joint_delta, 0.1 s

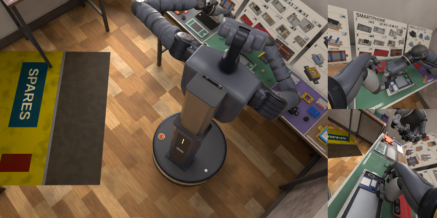R joints 46 17 -58 98 66 -64 -12, 453 89 830, -10 17 -98, 25 96 14, 10, tips 17 29 106, 18 65 108, 7 43 74, -10 40 65, -22 40 58. L joints 59 78 -68 121 109 -30 29, 451 166 962, -19 -75 -63, -97 24 0, 12, tips 17 -28 107, 17 -66 108, 6 -44 74, -10 -40 66, -21 -39 60. Torso joints 642. Base. Camera -596 -141 2164, 33 22 -92, 62 -79 4

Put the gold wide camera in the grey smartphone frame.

R500501503502501498507499t500500500i499500500m500500500r500500500l500499500 L500500500500500500500499t500499500i500501500m500500500r500500500l500500500 B500500500
